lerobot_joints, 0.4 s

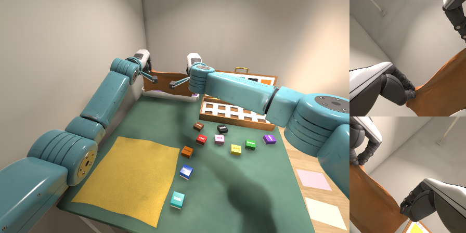R joints 94 10 -89 58 6 -50 85, 797 -67 179, 68 -3 -73, 73 -2 68, 0, tips 15 35 123, 21 44 124, 4 42 123. L joints 75 -2 -19 45 0 -31 18, 835 114 179, 66 -8 -74, -74 8 -67, 0, tips 16 -33 124, 21 -46 124, 6 -43 123. Torso joints 258. Base. Head 0 40. Camera 173 0 462, 77 0 -64, 0 -100 0
{"right_j1.pos": 94.3, "right_j2.pos": 9.7, "right_j3.pos": -89.1, "right_j4.pos": 57.7, "right_j5.pos": 6.5, "right_j6.pos": -50.0, "right_j7.pos": 84.7, "right_grip.pos": 0, "right_thumb_x.pos": 15.0, "right_thumb_y.pos": 35.0, "right_thumb_z.pos": 123.2, "right_index_x.pos": 21.2, "right_index_y.pos": 44.4, "right_index_z.pos": 123.6, "right_middle_x.pos": 4.2, "right_middle_y.pos": 42.1, "right_middle_z.pos": 122.7, "left_j1.pos": 75.0, "left_j2.pos": -2.1, "left_j3.pos": -19.4, "left_j4.pos": 44.7, "left_j5.pos": -0.5, "left_j6.pos": -30.6, "left_j7.pos": 17.6, "left_grip.pos": 0, "left_thumb_x.pos": 15.6, "left_thumb_y.pos": -33.1, "left_thumb_z.pos": 123.9, "left_index_x.pos": 21.0, "left_index_y.pos": -46.5, "left_index_z.pos": 124.4, "left_middle_x.pos": 5.5, "left_middle_y.pos": -43.0, "left_middle_z.pos": 122.8, "t1.pos": 257.7, "forward.pos": 0.0, "left.pos": 0.0, "turn_left.pos": 0.0, "pan.pos": 0.0, "tilt.pos": 40.1}

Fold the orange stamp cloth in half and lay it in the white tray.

{"right_j1.pos": 93.9, "right_j2.pos": 9.5, "right_j3.pos": -89.1, "right_j4.pos": 56.3, "right_j5.pos": 3.3, "right_j6.pos": -48.3, "right_j7.pos": 87.0, "right_grip.pos": 0, "right_thumb_x.pos": 19.1, "right_thumb_y.pos": 61.6, "right_thumb_z.pos": 111.7, "right_index_x.pos": 17.6, "right_index_y.pos": 26.6, "right_index_z.pos": 113.7, "right_middle_x.pos": 5.3, "right_middle_y.pos": 36.6, "right_middle_z.pos": 118.7, "left_j1.pos": 76.2, "left_j2.pos": -1.8, "left_j3.pos": -22.0, "left_j4.pos": 42.1, "left_j5.pos": -1.7, "left_j6.pos": -27.0, "left_j7.pos": 21.3, "left_grip.pos": 0, "left_thumb_x.pos": 18.7, "left_thumb_y.pos": -65.3, "left_thumb_z.pos": 109.7, "left_index_x.pos": 18.2, "left_index_y.pos": -25.9, "left_index_z.pos": 113.1, "left_middle_x.pos": 4.8, "left_middle_y.pos": -36.4, "left_middle_z.pos": 118.9, "t1.pos": 257.1, "forward.pos": 0.0, "left.pos": 0.0, "turn_left.pos": 0.0, "pan.pos": 0.2, "tilt.pos": 40.1}
